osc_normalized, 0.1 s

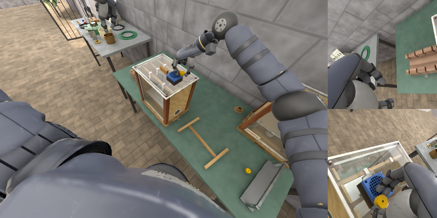R 544 97 1083, 0 0 -100, 0 100 0, 25, tips 16 27 124, 23 67 125, 6 67 125, -10 40 66, -21 39 59. L 547 439 1224, 0 32 -95, -100 0 0, 16, tips 15 -25 124, 16 -68 126, 6 -43 74, -10 -40 66, -21 -39 59. Base. Head 21 56. Camera 114 24 1417, 52 20 -83, 36 -93 0

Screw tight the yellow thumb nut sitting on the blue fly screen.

[0.003, -0.002, 0.002, 0.000, 0.000, 0.000, 0.49, 0.000, 0.000, 0.000, 0.000, 0.000, 0.000, 0.000, 0.000, 0.000, 0.000, 0.000, 0.000, 0.000, 0.000, 0.000, 0.000, 0.000, 0.000, 0.000, 0.000, 0.000, 0.67, 0.000, 0.000, 0.000, 0.000, 0.000, 0.000, 0.000, 0.000, 0.000, 0.000, 0.000, 0.000, 0.000, 0.000, 0.000, 0.000, 0.000, 0.000, 0.000, 0.000]
